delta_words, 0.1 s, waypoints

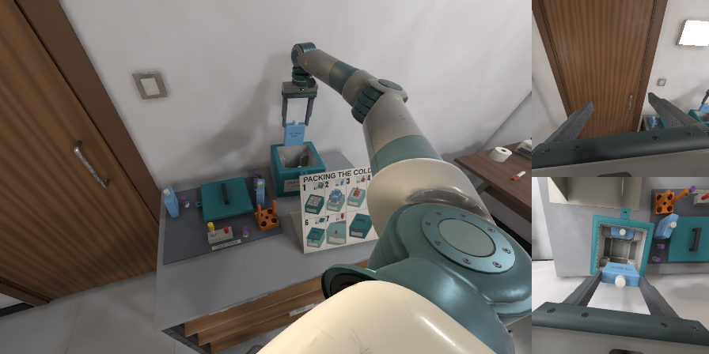R 127 453 799, -1 100 -1, -99 -1 -13, 87. L -607 15 -90, -29 27 92, 92 -20 35, 128. Base. Head -40 44. Camera 1569, 0 70 72, 100 0 0

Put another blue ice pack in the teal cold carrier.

R right 6 down 10 away 7 ccw 1 tipright 1 close 10 L left 1 near 1 B500500500 E501500
